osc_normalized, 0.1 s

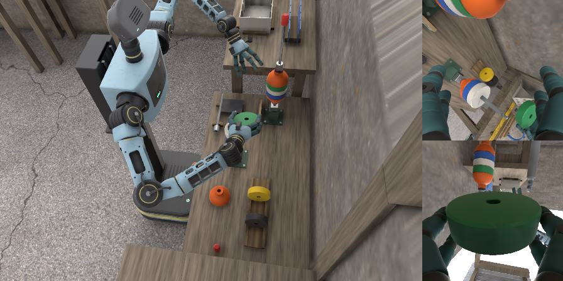R 479 -77 1050, 16 94 -30, -99 13 -11, 99, tips 19 -57 131, 19 58 131, -19 51 132, -19 -51 132. L 459 242 1012, 52 -52 -67, 59 -35 73, 112, tips 19 66 131, 19 -66 131, -19 -66 131, -19 66 131. Base. Camera 556 -884 2125, -16 53 -83, 98 16 -8

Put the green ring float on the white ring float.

[-0.059, 0.079, 0.012, 0.096, 0.027, 0.039, -0.49, 0.000, -0.011, -0.002, 0.000, 0.016, 0.000, 0.000, 0.018, -0.002, 0.000, -0.016, 0.003, 0.000, 0.000, 0.000, 0.000, 0.000, 0.000, -0.99, 0.000, 0.000, 0.000, 0.000, 0.000, 0.000, 0.000, 0.000, 0.000, 0.000, 0.000, 0.000, 0.000, 0.000, 0.000]
